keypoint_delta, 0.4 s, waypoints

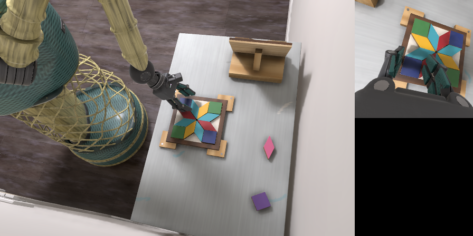R -140 1026 498, 53 84 -12, -23 0 -97, 55. Camera 1077, -15 91 38, 99 17 0

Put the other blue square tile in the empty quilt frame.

R501464497499500496501500505
